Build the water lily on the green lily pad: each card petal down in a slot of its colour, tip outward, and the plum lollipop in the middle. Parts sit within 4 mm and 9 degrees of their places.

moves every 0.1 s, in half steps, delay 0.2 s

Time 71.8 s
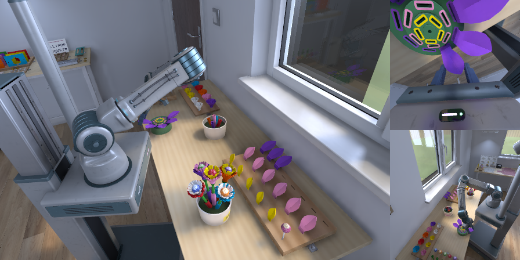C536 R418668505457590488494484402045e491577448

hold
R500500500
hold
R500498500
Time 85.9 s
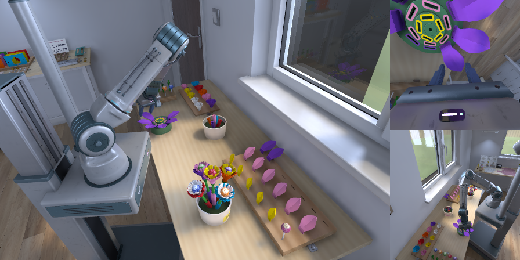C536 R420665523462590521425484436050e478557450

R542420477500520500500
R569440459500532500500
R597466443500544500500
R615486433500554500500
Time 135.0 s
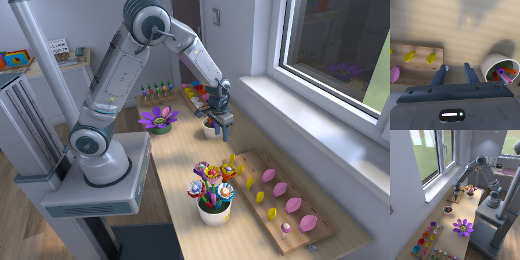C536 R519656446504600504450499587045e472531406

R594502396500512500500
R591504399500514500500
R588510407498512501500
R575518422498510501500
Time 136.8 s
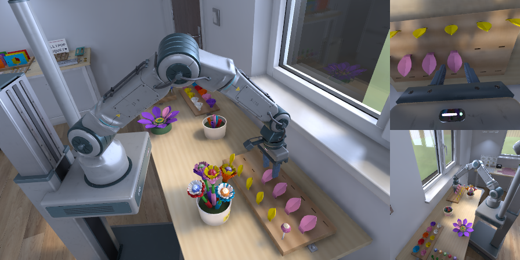C536 R557665406505600502467500594045e489550386

R498520501
R498522501
R500520500
R502514499
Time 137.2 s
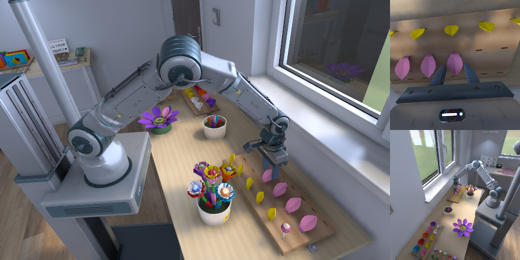C536 R557668405505600502467500594045e490551386

R501508502
hold
R500500500
hold
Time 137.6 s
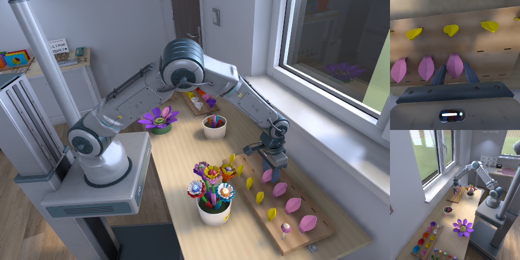C536 R557671406505600502467500594045e491553386

hold
R500500500500500500494
hold
hold
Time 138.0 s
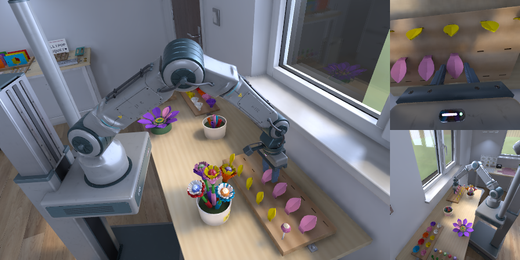C536 R557671405505600502467500594045e491553386

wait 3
R500494500
R500486500
R500466500
R498444501
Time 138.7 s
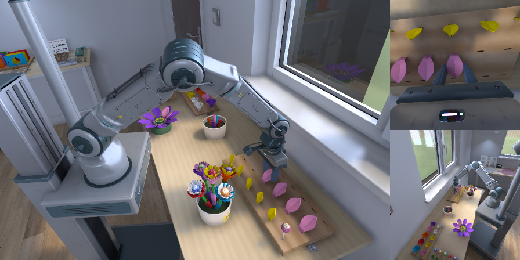C536 R557670405505600502467500594039e491553386

R491422508500496500500
R480412520501492502500e460450498
R457422542499484503500e455448507
R435442565499476503500
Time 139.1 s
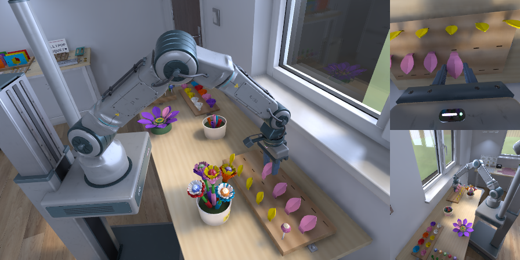C536 R557662406505600502466500594039e486547386

R414468588497470503500
R404486596498466505500
R400498600498464505500
R398500601498462505500
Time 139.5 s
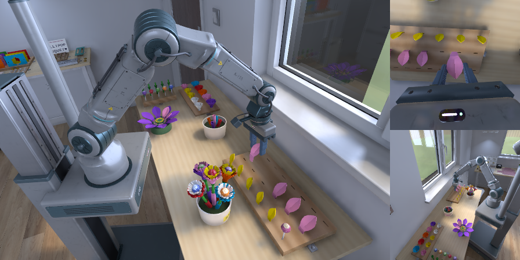C536 R546648416503600502454500589039e477536390

R398500601497462503500
R400502600495464504500
R400502600495464504500
R398502601495464504500
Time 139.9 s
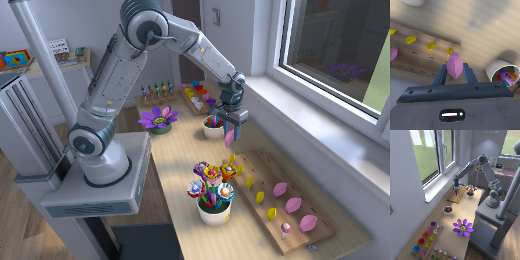C536 R523647439500600500430500571039e470530399

R398500601497462503500
R400502600497462503500
R400502600497464503500e495506554
R400502600494464502500
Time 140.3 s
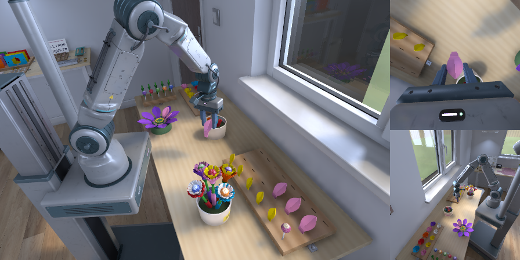C536 R502647460498600496414501551039e466528411

R401500600494464502500
R400500602496462502500
R400502602496464502500
R401502600496464500500
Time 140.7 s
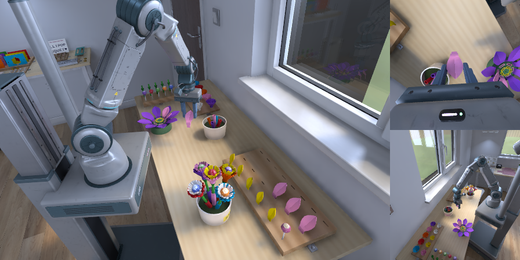C536 R481648481499600492404501526039e464529423

R402502601496464500500
R400502602496462500500
R401510600496462500500
R406520595496464500500
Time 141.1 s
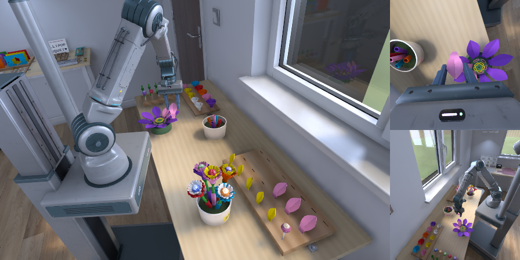C536 R460648502501599488400501500039e462534440

R418534583497470499500
R434542568498476501500
R457544542500484500500e490548552
R479540522500492500500
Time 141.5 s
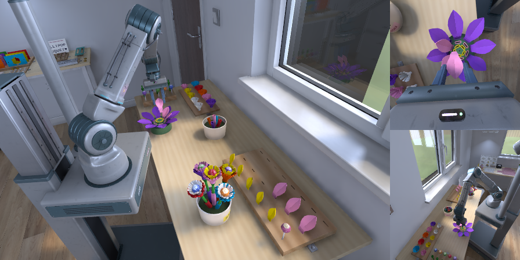C536 R440652521505599485403501475039e457545459

R492530508
R496522502
R500512500
R502506499
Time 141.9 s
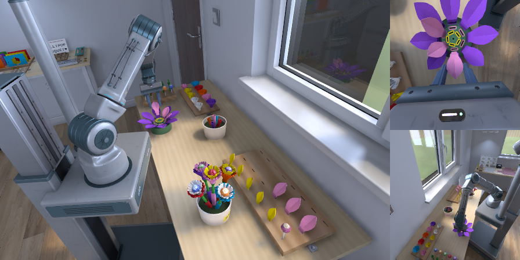C536 R434660528506599485405501468039e455553467

hold
hold
hold
R501500497
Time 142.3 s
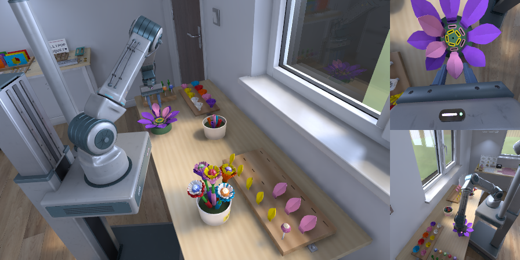C536 R434662528506599485405501468039e455554468

R501502497
R502504495502500499500
R502504495
R502506495
R502508495501502502500
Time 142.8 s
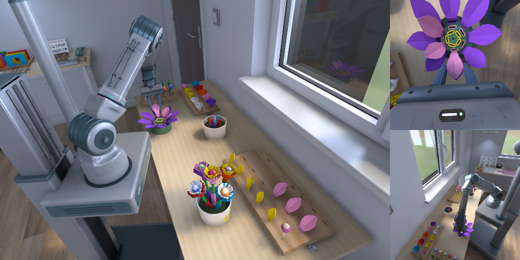C536 R435662527506599486405501468039e455553468

R502508495503502501500
R502506495505500502500
R499502494512500503500
R501498493520500506500
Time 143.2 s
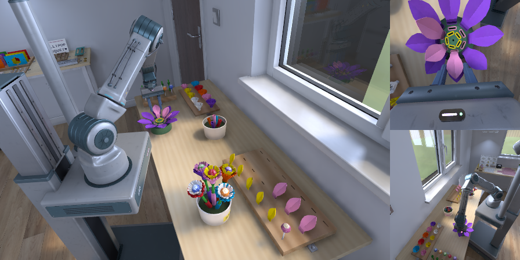C536 R435664526505599487405501469040e456553467

R502496490523500508500
R502498490521500508500
R502504495517500508500
R501506497513500505500
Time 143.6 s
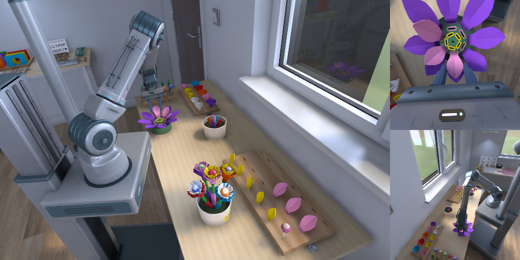C536 R435664524501600500405501469039e458549462

R501508497
R501506497
hold
hold
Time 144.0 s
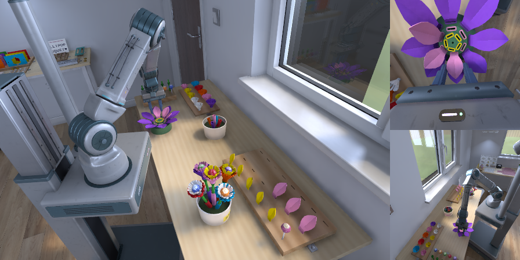C536 R436665524498600508405501469040e460547458

hold
R500500500500500500506
hold
hold
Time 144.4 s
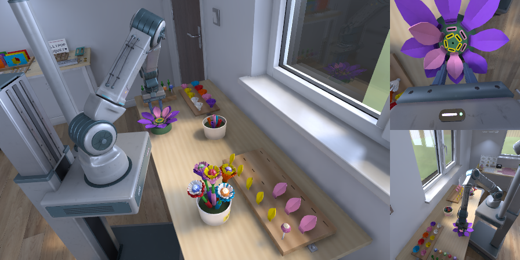C536 R436666524498600508405501469041e460547458

R500498500
R500494500
R500484500
R499474498
R499464498
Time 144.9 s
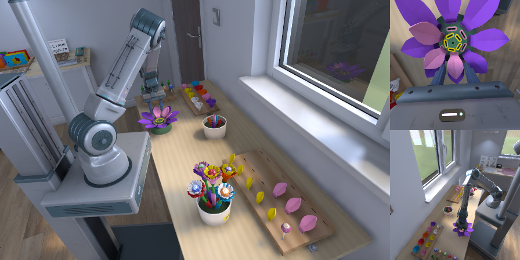C536 R436665524498600508405501469045e460547458

R501462497
R505466496
R510476489500504500500
R531486467500510500500
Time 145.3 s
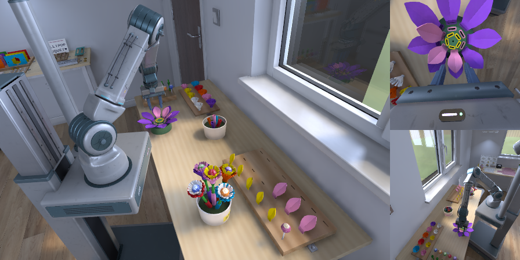C536 R436660524498600508405501469045e459543455

R552494445500518500500
R576498419500528500500
R590500402500532500500e521468423
R600500393498534501500
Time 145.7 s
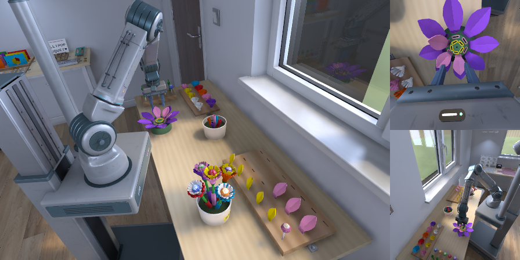C536 R440655519499600508404501473045e460539448

R601502391498536501500
R600502393498536501500
R597500392498536501500
R601500391498536501500
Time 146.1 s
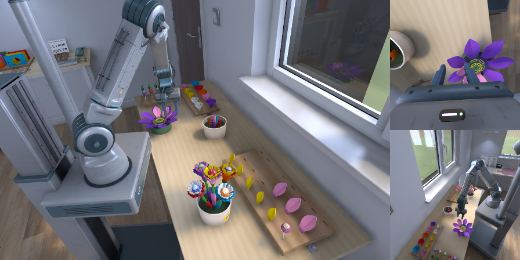C536 R462655497500600508400500500045e464532432

R602500393500534500500
R600502393498534501500
R600502393497536499500
R600500393497536499500
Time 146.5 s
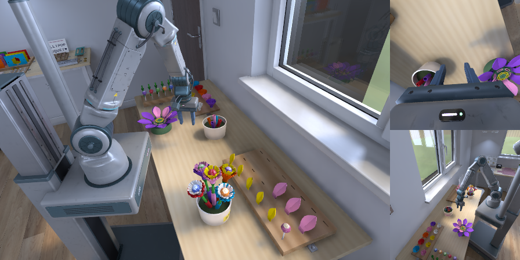C536 R483656474502600507403500525045e466529416

R600500393499536498500
R599502392500536500500e521514434
R601502391498534501500
R601500391498534501500
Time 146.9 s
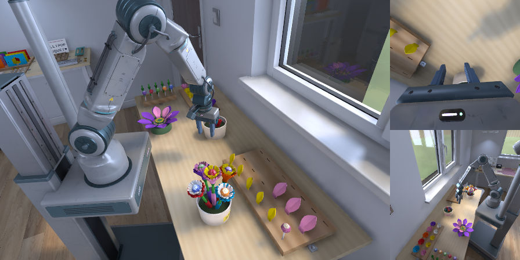C536 R501656455503600506411500546045e469529403

R600500393498536501500
R600502393500536500500
R600502393500536500500
R599502392497534499500
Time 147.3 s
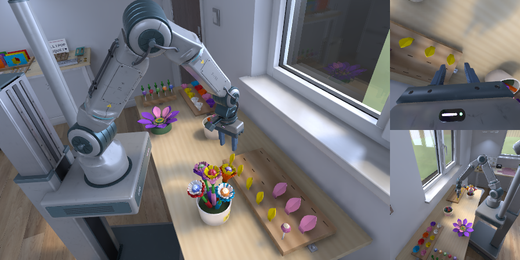C536 R524656430504600504428500569045e474533390

R598502394497534499500
R597506397500534500500
R591510404500532500500e537554460
R572520421498526501500
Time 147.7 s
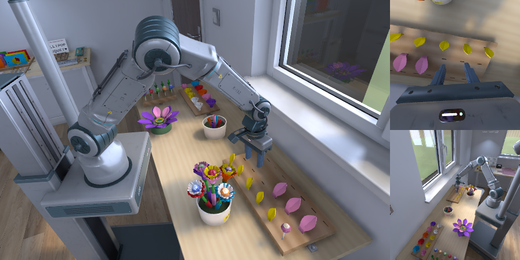C536 R545656407504600503447500585045e480541381

R552526445497518499500
R531528471499510498500
R514524487499504498500
R505518496
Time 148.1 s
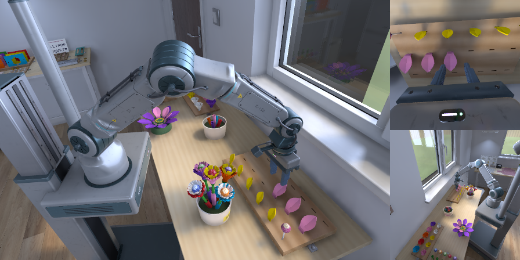C536 R561660391504600502464500593045e487552375

R503514501
R501508502
R498504501
R498500501
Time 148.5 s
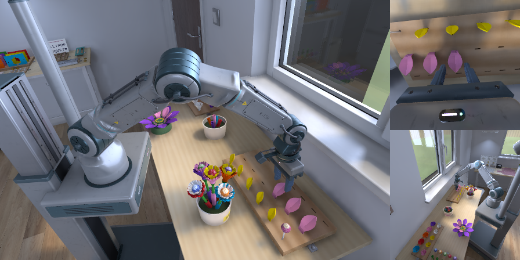C536 R563664389504600502466500594045e489555374

hold
hold
R500502500
R500506500500502500500
R500514500
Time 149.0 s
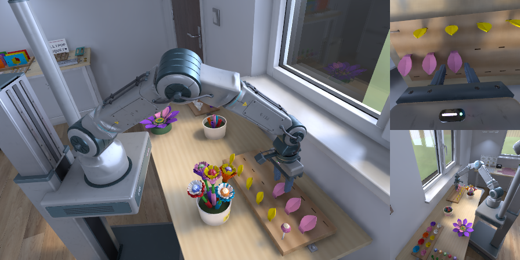C536 R563665389504600501466500594045e489555375

R500522500
R500524500
R500520500
R500514500
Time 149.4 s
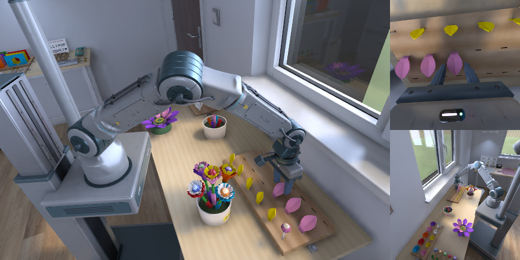C536 R563667389504600501467500594045e490556375

hold
R500502500
hold
hold
